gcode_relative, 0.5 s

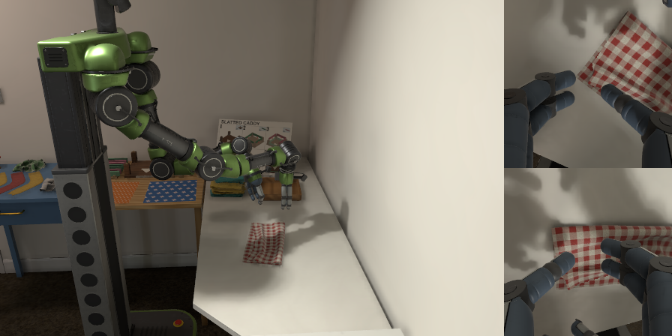R 640 89 122, -3 -19 -98, -3 -98 19, 26, tips 0 -22 146, 12 21 147, -12 21 147. L 529 134 127, 15 13 -98, 39 -92 -6, 25, tips 0 22 146, 12 -21 146, -12 -21 146. Base. Camera 427 -1431 914, 5 92 -38, 100 -5 0

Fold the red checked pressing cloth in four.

T1 G91 G1 X-9.3 Y20.9 Z9.0 A1.2 B3.8 C-5.2 S25.6
T2 G91 G1 X2.0 Y-1.1 Z2.6 A1.1 B-0.1 C-0.6 S25.4
